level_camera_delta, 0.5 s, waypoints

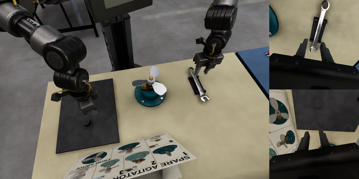R -200 555 260, 0 100 0, -43 0 90, 28. L 300 612 472, 0 100 0, 99 0 15, 38. Camera 732, -4 85 53, 100 5 0

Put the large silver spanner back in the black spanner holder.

R500500500 L499497500500500500500
